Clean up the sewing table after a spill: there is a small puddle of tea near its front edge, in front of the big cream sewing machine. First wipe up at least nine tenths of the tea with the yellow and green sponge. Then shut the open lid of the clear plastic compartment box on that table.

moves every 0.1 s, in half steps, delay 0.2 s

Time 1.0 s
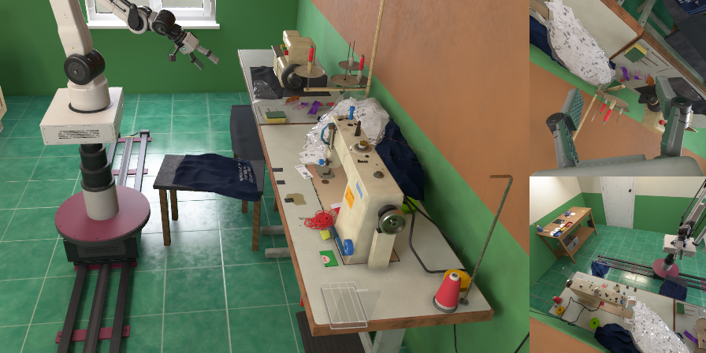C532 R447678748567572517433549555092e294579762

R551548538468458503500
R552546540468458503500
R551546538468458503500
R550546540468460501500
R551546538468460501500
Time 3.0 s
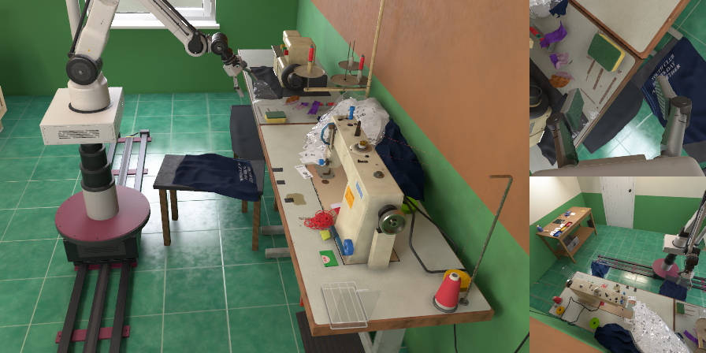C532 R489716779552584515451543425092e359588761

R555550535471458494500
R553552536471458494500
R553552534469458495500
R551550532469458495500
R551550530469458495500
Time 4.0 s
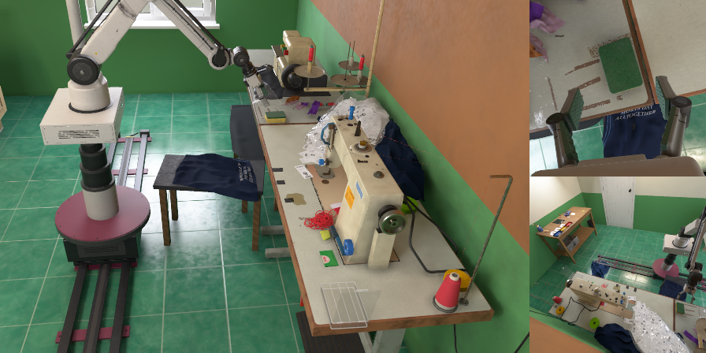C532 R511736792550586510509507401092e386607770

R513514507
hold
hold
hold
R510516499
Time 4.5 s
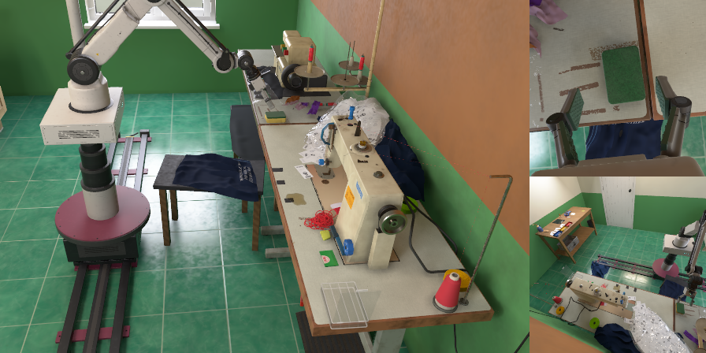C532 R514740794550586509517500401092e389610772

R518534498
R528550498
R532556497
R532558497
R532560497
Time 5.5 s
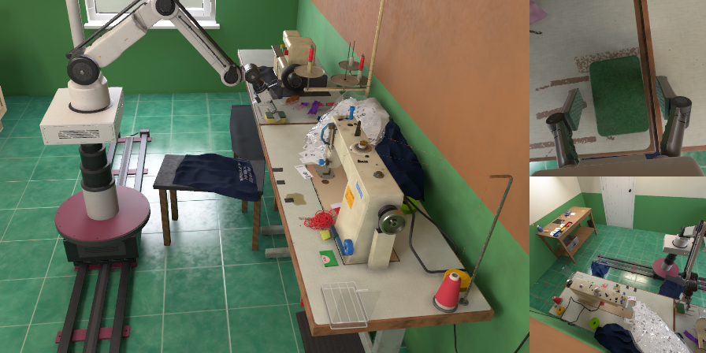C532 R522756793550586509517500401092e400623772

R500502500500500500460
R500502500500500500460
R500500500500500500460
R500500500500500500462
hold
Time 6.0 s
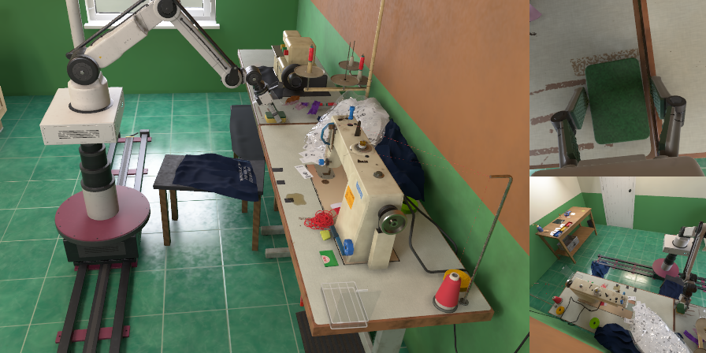C532 R523757793550586509516500401074e401625773

hold
hold
hold
hold
hold
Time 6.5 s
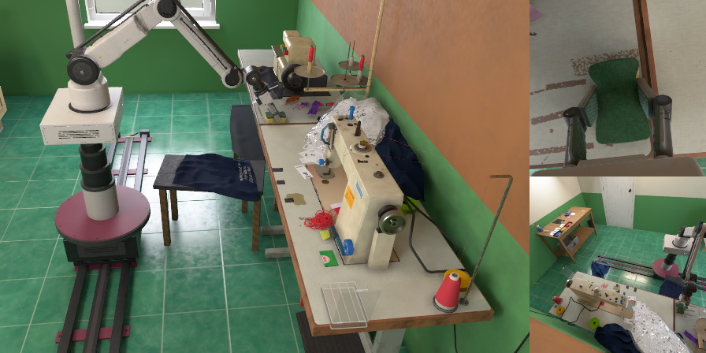C532 R523757793550586509516500401044e401625773

R500478500
R502452496
R500424476
R500412448500502500500
R498428412500506500500
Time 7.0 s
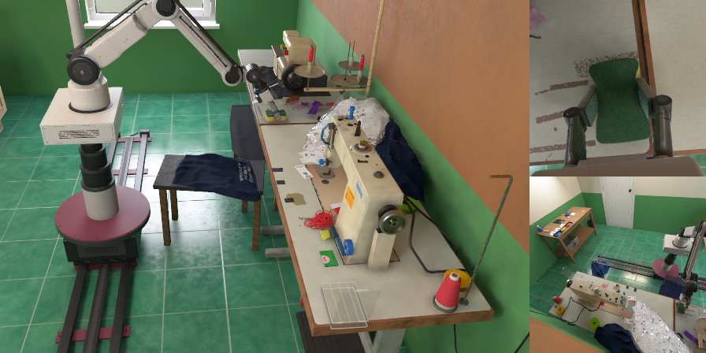C532 R523753793550586509517500401044e400624772

R498454384500508500500
R498478366500508498500
R500492357500508498500
R500496356500508498500
R499500354500510500500
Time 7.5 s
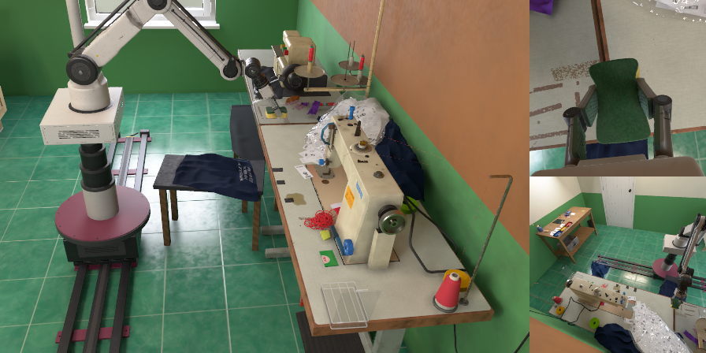C532 R523742773551586507513500401044e395616764

R500500356500510500500
R498500364500510500500
R498500384498508500500
R498500408
R499500442498504500500
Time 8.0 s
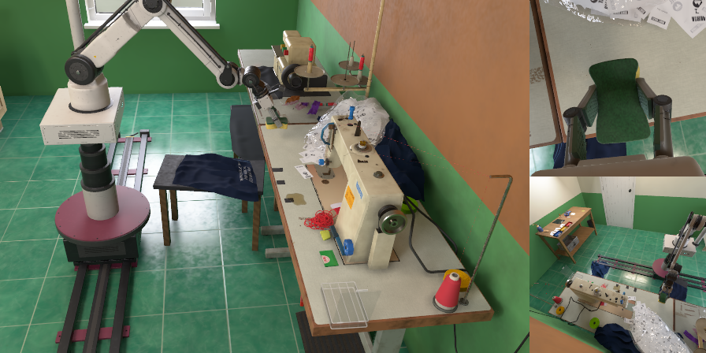C532 R523742743551586503506500400044e394615750

hold
R499500490500502500500
hold
hold
R500500500
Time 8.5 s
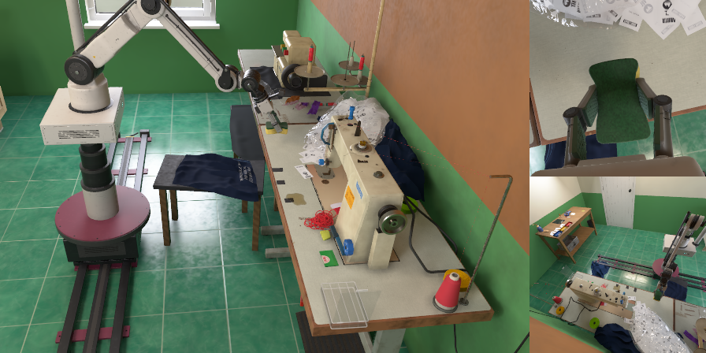C532 R523742736551586502504500400044e394615747

B500494500
B500482500
B500469500
B500458500
B499449501
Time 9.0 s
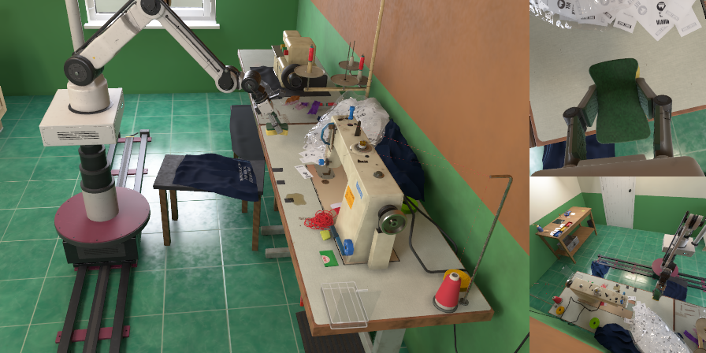C532 R524742731551586502504500400044e394615744

B499441501
B500436501
B500435500
B499436500
B499439501
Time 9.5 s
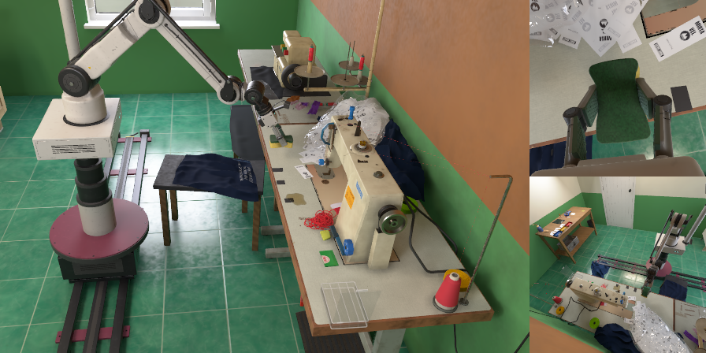C532 R528742702551586502504500400044e398615717

B500444501
B500452500
B500462500
B500474500
B499487500
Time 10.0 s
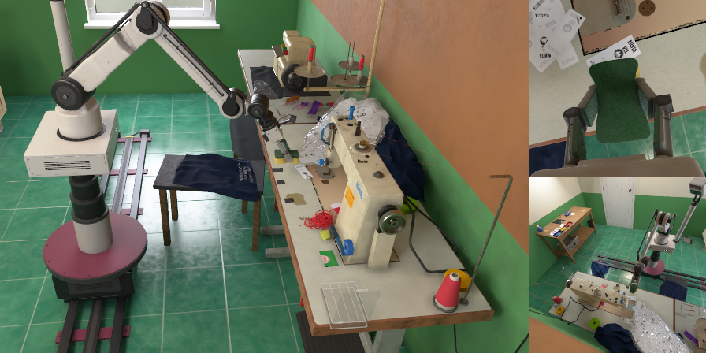C532 R532742673551586503505500400044e403615686

hold
hold
hold
hold
hold
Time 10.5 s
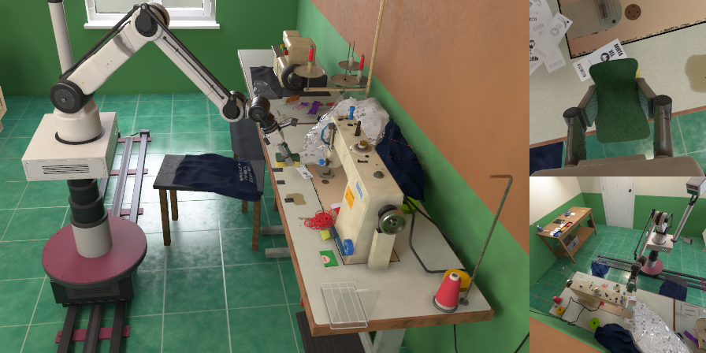C532 R533742669551586502505500400044e404615679

R502502496
R506512479
R512526457
R520542426
R526554403
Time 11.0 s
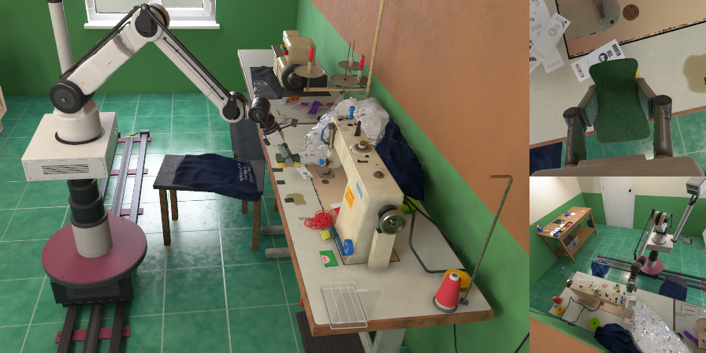C532 R533743667551586502505500400044e404616679

R527560397
R526560403
R519554420
R512548435
R509534445
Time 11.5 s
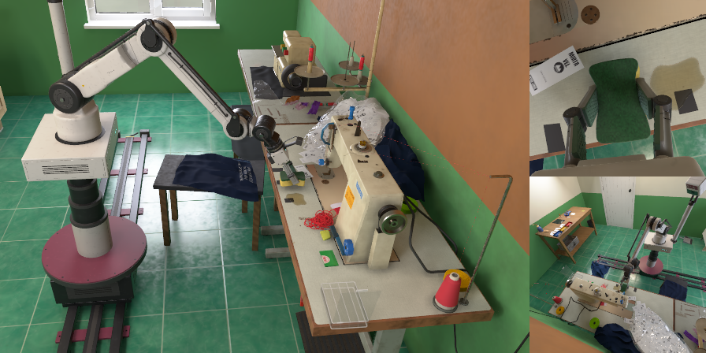C532 R538753649551586503505500400044e410626670

R507520447
R507508445
R509506445
R509504445
R509504443
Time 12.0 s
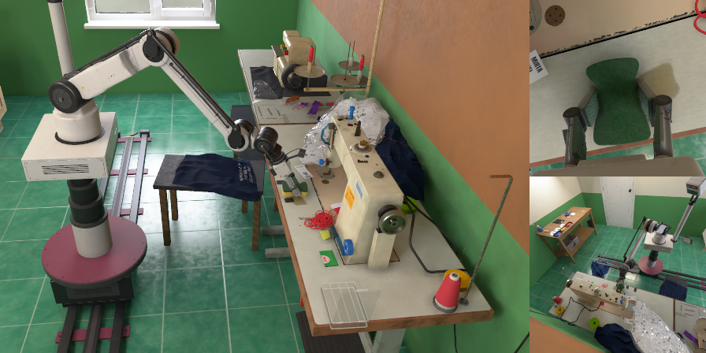C532 R540758638551586503505500400044e413632664

R509504445
R507504445
R507504445
R505504447
R496504458
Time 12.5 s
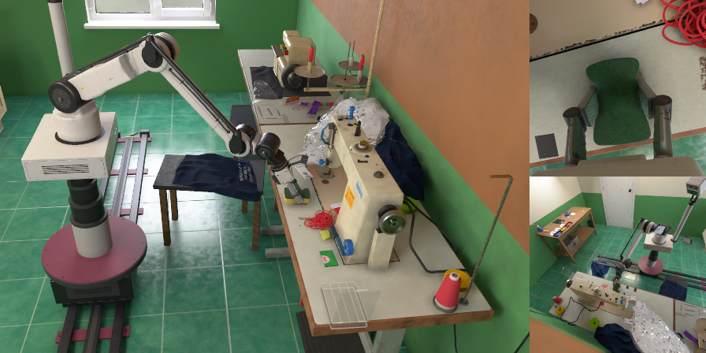C532 R542758627551586503505500400044e414636658

R488504473
R481504494
R481504514
R483504532
R486502545
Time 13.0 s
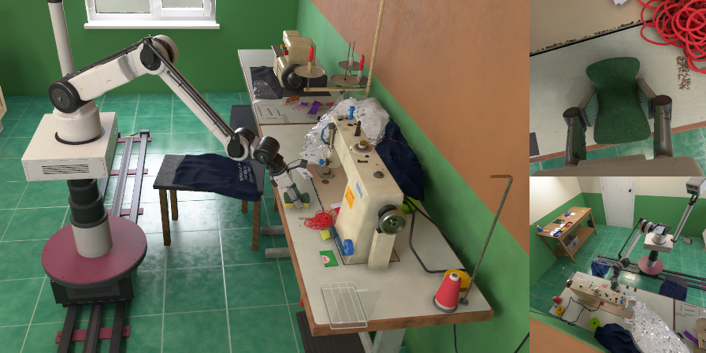C532 R540758622551586503505500400044e413636655

R491502555
R493502557
R493502559
R493502559
R491502559
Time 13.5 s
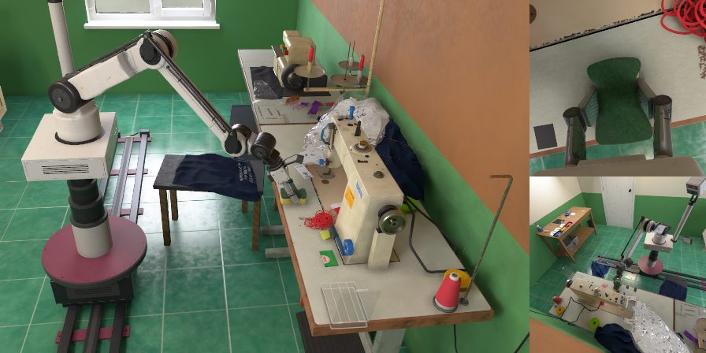C532 R538758630552586502504500400044e412633659

R491500557
R493484557
R493464561
R486444575
R480434594
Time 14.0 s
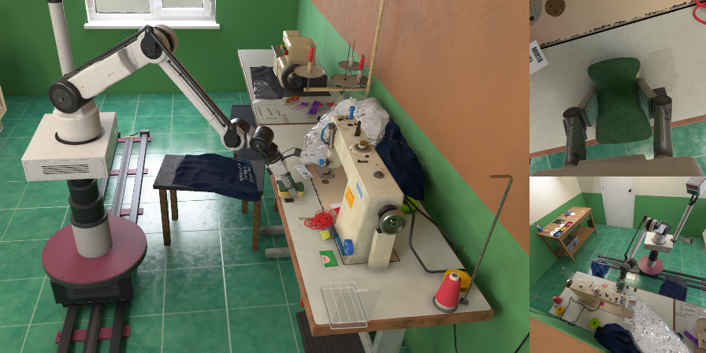C532 R536757641551586502505500400044e412630664

R475434611
R474438617
R475450603
R481462582
R488476551
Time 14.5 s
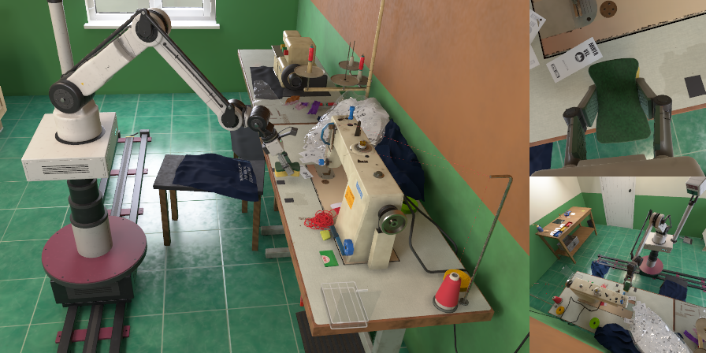C532 R532745660551586502505500400044e406618674

R494488527
hold
hold
hold
hold
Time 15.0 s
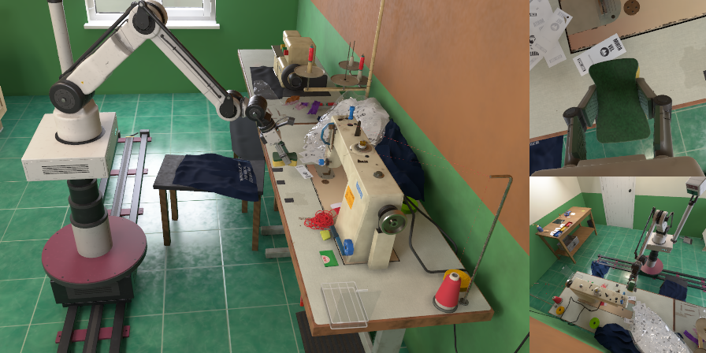C532 R530741669551586502505500400044e402614679

R498500524
R498500552500498500500
R496500591
R496500617500496500500
R494500635
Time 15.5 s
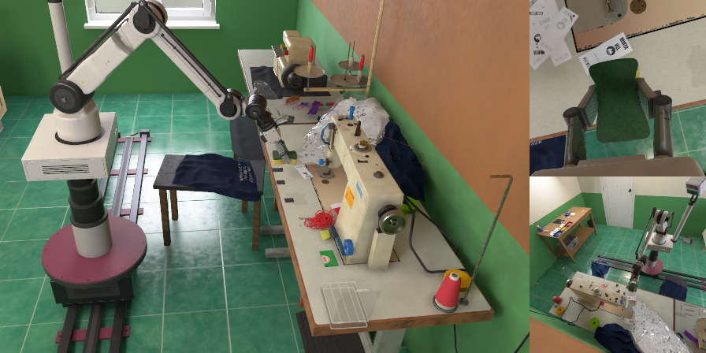C532 R530741673551586503505500400044e402613680

R494500643500496500500
R493500647500496500500
R493500649500494500500
R493502649
R495502649500494500500
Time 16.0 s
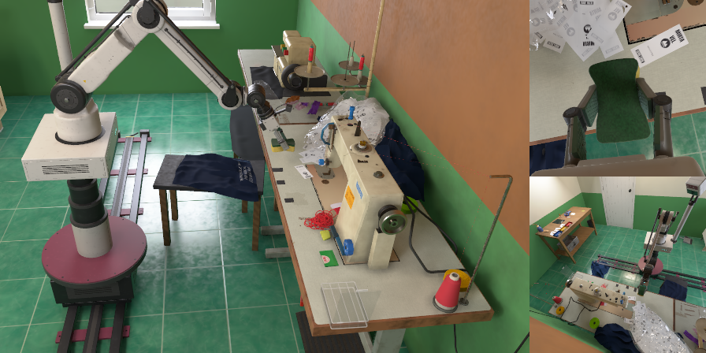C532 R529741700551586504507500400044e402612692

R495502649
R495500649502496500500
R493500647502496500500
R495500647502494500500
R495500647
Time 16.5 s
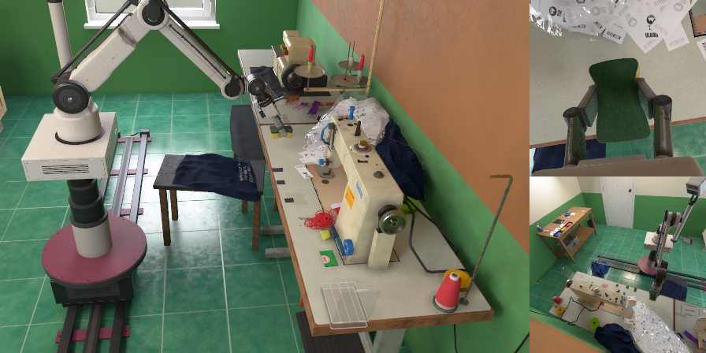C532 R528741729551586505510500401044e401614705

R495500649500494500500
R493500649
R493500649500496500500
R493502649500496500500
R494504645500494500500
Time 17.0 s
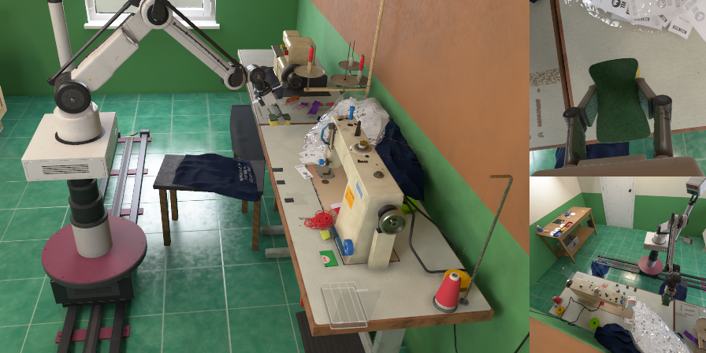C532 R526741758551586507513500401044e401617718

R493516633
R494534617502496500500
R494552591
R496566567
R498570542
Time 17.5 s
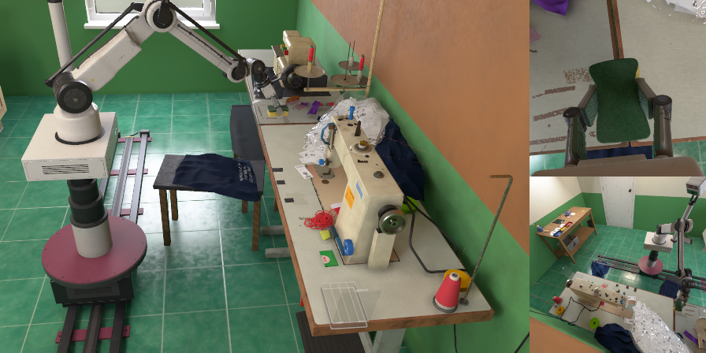C532 R525744785550586508516500401044e401624731

R496564526500500500536
R497546514
hold
hold
hold
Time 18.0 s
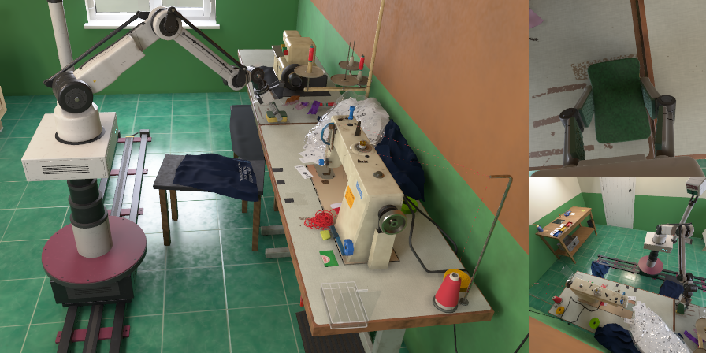C532 R525756793551586508516500401060e405633737

hold
hold
hold
R496474498
R490446495500500500484
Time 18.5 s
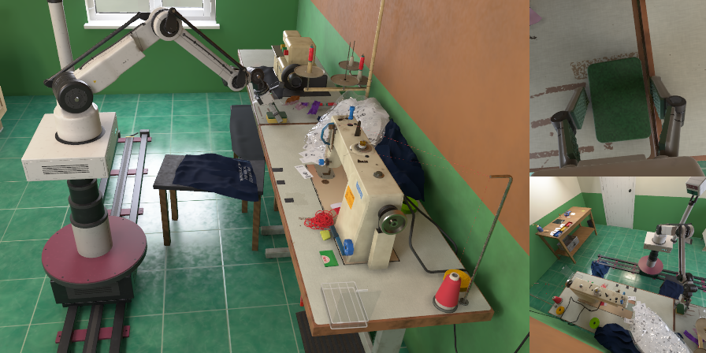C532 R524757793550586509516500401080e405634737

R482412481
R477396464
R482410425500502500500
R489438391
R494466364500504500500
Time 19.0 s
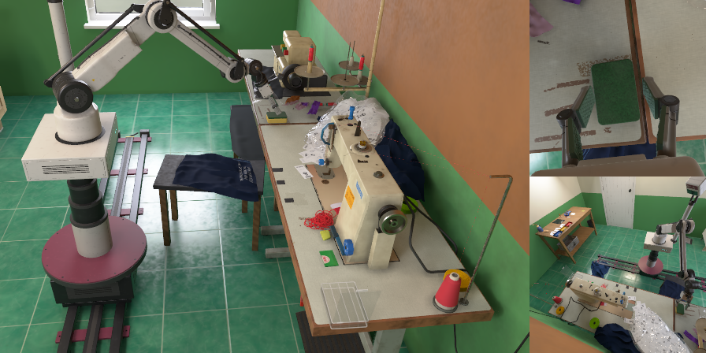C532 R522744790550586508516500401064e401626735

R497480354500504500500
R497484350500506500500
R499488348500506500500
R499490348500506500500
R499490346
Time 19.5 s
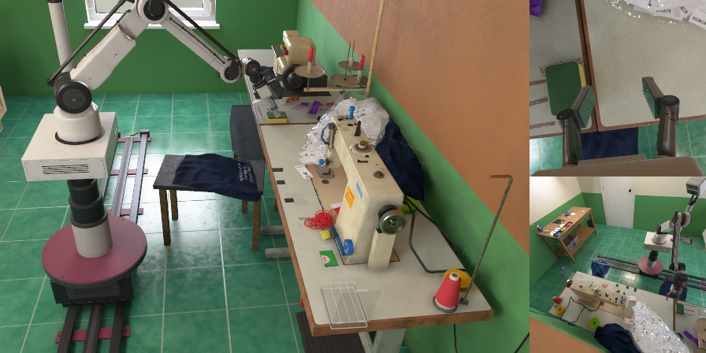C532 R521737763551586507513501401064e396614722

R499490348498506500500
R499488346498506500500
R499488348
R499488348500506500500
R499488348500506498500
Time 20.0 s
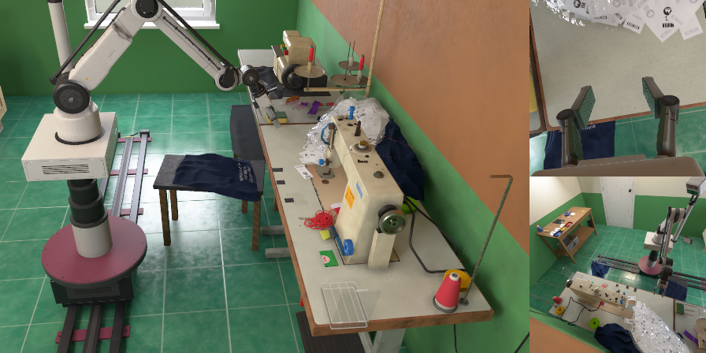C532 R521735733551586505510500401064e395608708

R501490347500506498500
R499490348500506500500
R499490346498506500500
R499490348
R499490348498506500500
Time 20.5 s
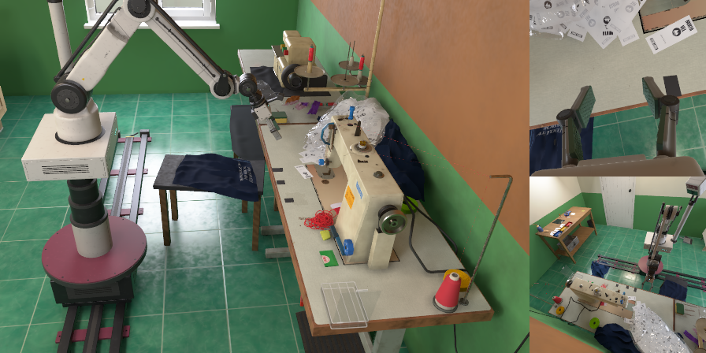C532 R521733702552586504507501400064e393605695

R499488348500506500500
R499488348500506500500
R499488348500506500500
R499490348
R499490348500506498500
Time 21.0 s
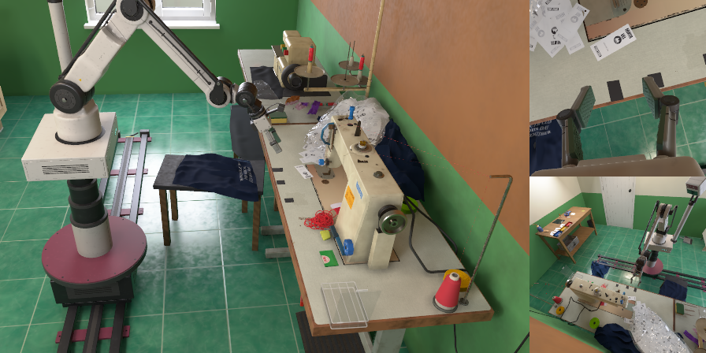C532 R520731672552586502503500400064e392604683

R499490346
R499488346500506498500
R499488346498506500500
R499490348498506500500
R499488348498506500500
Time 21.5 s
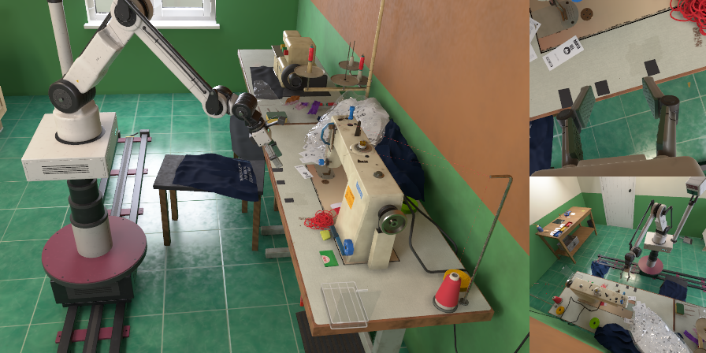C532 R520728642552585500500501400064e391605670

R499490348500506498500
R499490346
R499490346500506498500
R499488348
R499488348500506500500
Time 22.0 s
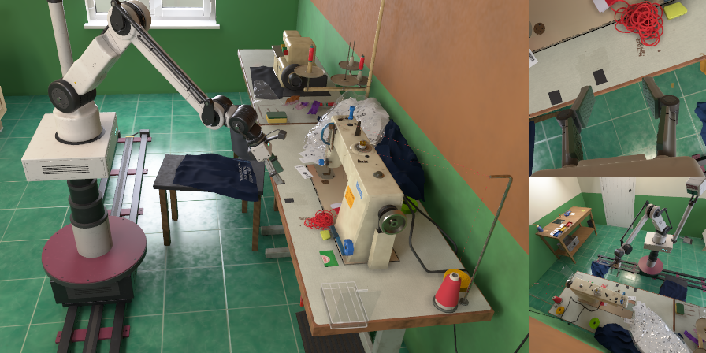C532 R520726611552585498496500400064e391609658

R499488348500506500500
R499490348498506500500
R498490356
R497492378498504498500
R498494404500504498500
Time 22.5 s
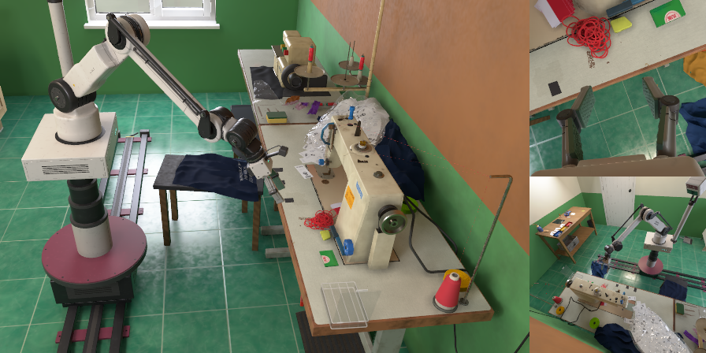C532 R520724581552585497493501400064e392616645

R499496438
hold
hold
hold
hold
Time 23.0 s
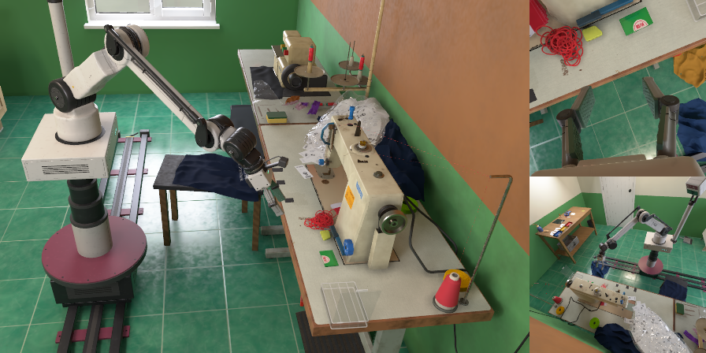C532 R520723566553585496491501400064e393622637

hold
hold
hold
R500500502
hold
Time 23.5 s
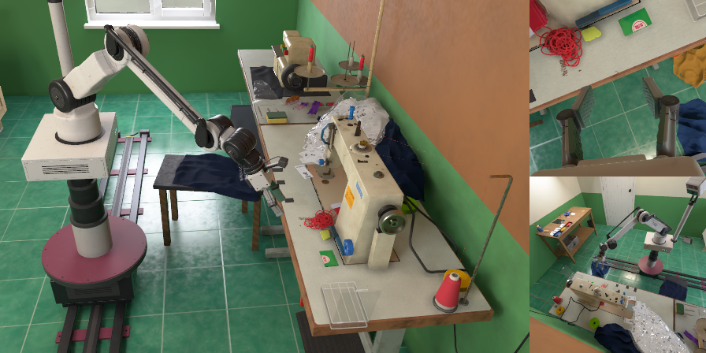C532 R520723566553585496491500400064e393622637

hold
B500498500
B500492500
B500481500
B500470500
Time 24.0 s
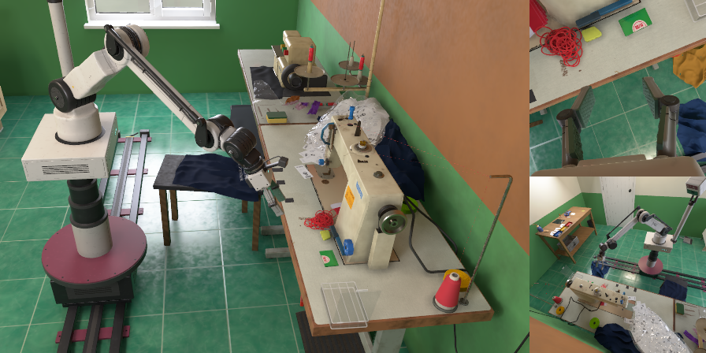C532 R520723565553585495491500400064e393622637

B500460500
B500452500
B499445500
B499439500
B500435500
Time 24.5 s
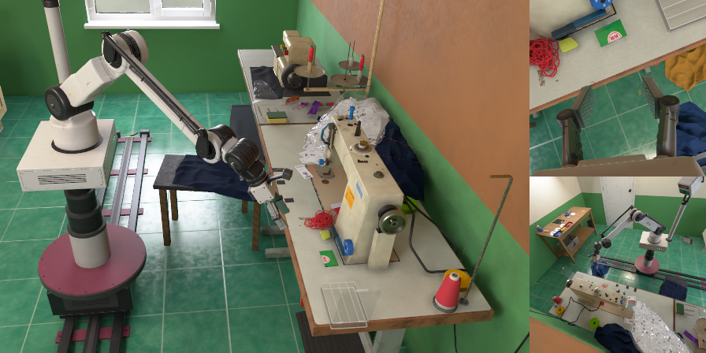C532 R523723546553585495491500400064e396622620

B500432500
B499431500
B499431500
B499433500
B499436499
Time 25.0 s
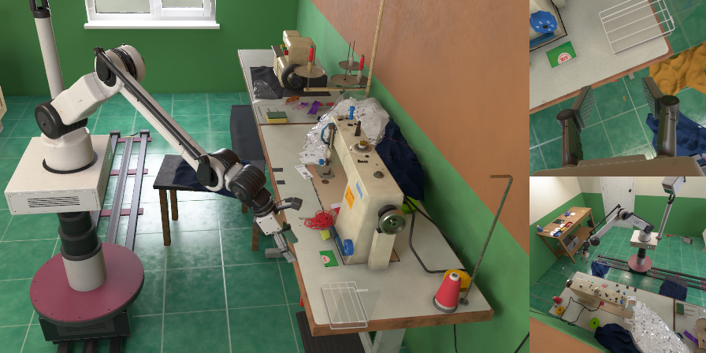C532 R528723511553585496491500400064e401622586

B500441499
B500447500
B499455500
B500464500
B500473500
